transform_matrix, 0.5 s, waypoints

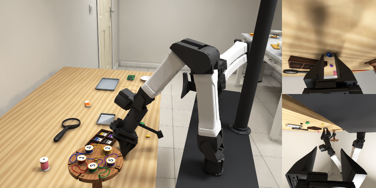R 183 -78 131, 43 86 -27, -88 47 10, 75. L 386 246 14, 44 27 -85, -52 85 0, 33. Camera 121 993 609, 24 -88 -41, -96 -28 3
right matrix: -0.213 -0.877 0.431 0.183 -0.192 0.470 0.861 -0.078 -0.958 0.101 -0.269 0.131; gripper: 0.075
left matrix: -0.730 -0.520 0.444 0.386 -0.445 0.854 0.269 0.246 -0.519 -0.001 -0.855 0.014; gripper: 0.033

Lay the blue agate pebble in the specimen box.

right matrix: -0.213 -0.876 0.432 0.183 -0.192 0.471 0.861 -0.078 -0.958 0.101 -0.269 0.131
left matrix: -0.730 -0.521 0.444 0.386 -0.445 0.854 0.271 0.246 -0.520 0.000 -0.854 0.014; gripper: 0.026
